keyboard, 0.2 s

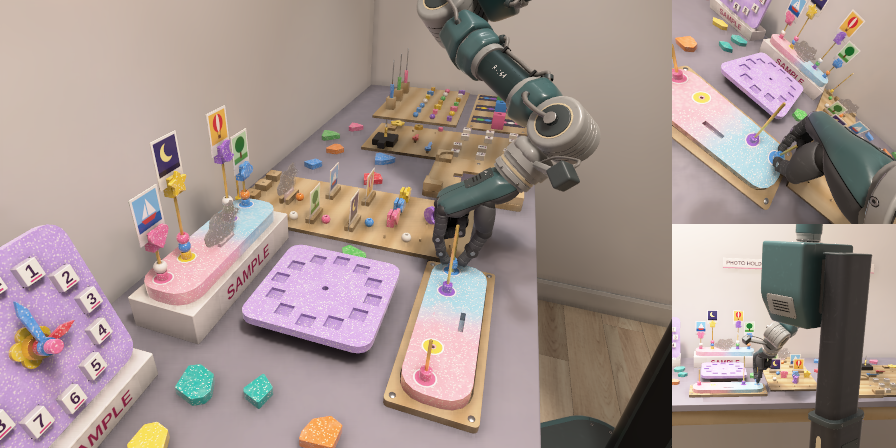R 177 387 545, -5 100 -7, -98 -4 18, 2, tips 16 35 124, 17 58 125, 7 45 63, -10 43 56, -22 41 51. Base. Camera 1255, 0 52 86, 100 -1 0

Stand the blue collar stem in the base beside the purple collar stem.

> d1 f5 x2
